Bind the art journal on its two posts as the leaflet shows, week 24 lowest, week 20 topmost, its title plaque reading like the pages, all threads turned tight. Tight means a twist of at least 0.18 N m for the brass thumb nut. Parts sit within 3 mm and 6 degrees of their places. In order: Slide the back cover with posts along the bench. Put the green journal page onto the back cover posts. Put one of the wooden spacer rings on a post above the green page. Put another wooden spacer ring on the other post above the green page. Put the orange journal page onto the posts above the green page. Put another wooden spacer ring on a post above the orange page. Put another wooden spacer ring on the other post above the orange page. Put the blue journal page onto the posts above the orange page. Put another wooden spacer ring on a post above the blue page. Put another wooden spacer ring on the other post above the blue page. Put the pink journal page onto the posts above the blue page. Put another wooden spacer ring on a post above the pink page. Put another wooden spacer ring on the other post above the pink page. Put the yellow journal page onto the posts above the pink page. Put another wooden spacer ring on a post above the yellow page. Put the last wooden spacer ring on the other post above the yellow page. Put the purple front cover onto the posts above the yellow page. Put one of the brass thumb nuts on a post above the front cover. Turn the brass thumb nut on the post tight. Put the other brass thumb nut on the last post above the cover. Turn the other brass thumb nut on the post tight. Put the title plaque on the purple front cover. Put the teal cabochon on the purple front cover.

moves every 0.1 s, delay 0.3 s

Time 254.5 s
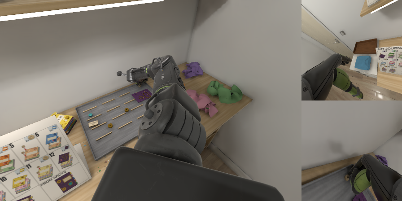C545 R480650443507598520531479593000t522544581i517548625m506544575r490540566l478538559e514568362 L371522207499600500597501474096t515512623i521394624m504394625r487393622l472396602e421516141 E425545

R500493497
R500489498
R501486499
R501484499
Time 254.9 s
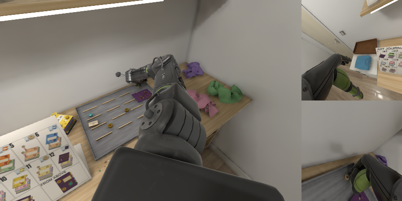C545 R479650441507598520531479593000t522544581i517548625m506544575r490540566l478538559e515567362 L371522207499600500597501474096t515512623i521394624m504394625r487393622l472396602e421516141 E425545

R501483499
R500486498
R501489499
R500493499
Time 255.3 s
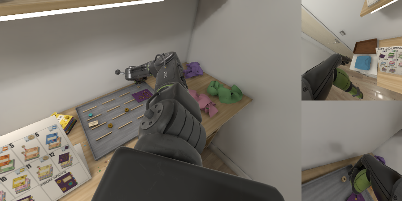C545 R479644442507598520531479593000t522544581i517548625m506544575r490540566l478538559e517563362 L371522207499600500597501474096t515512623i521394624m504394625r487393622l472396602e421516141 E425545

hold
hold
hold
hold
